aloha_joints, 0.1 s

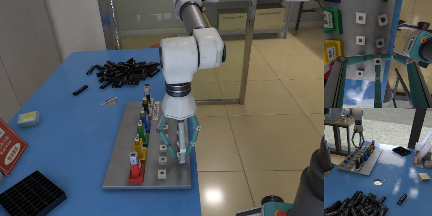R joints 96 21 -107 126 78 -77 -58, 424 49 33, 0 0 -100, -97 26 0, 19, tips 0 -17 199, 14 8 199, -13 7 199. Torso joints 247. Base. Camera 338 584 538, 20 -82 -54, -98 -20 -6
[1.668, 0.360, -1.864, 2.202, 1.358, -1.344, -1.008, 0.11, 0.000, -0.017, 0.199, 0.014, 0.008, 0.199, -0.013, 0.007, 0.199, 0.247, 0.000, 0.000, 0.000]

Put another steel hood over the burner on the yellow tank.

[1.693, 0.361, -1.838, 2.196, 1.393, -1.359, -1.015, 0.02, 0.000, -0.010, 0.197, 0.006, 0.003, 0.196, -0.004, 0.003, 0.196, 0.247, 0.000, 0.000, 0.000]
